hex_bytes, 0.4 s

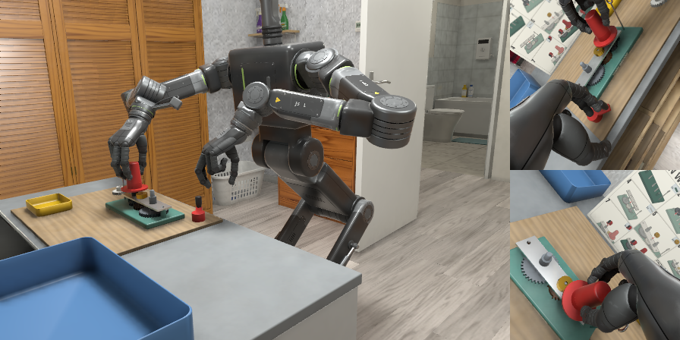R -318 250 1028, 0 100 0, -46 0 -89, 32, tips 15 23 124, 24 70 125, 6 71 125, -10 40 66, -21 39 60. L -95 268 990, 0 100 0, 97 0 25, 44, tips 15 -17 124, 24 -76 125, 6 -77 125, -10 -40 66, -22 -39 59. Base. Camera 361, -1 24 97, 100 3 0

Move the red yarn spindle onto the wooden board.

8008027D6800800800DE58108F47C07F577F7E58007787D18017FD7CE7FD8017E080080080080080080089D800800800800800800800800800800800800800800800800800800
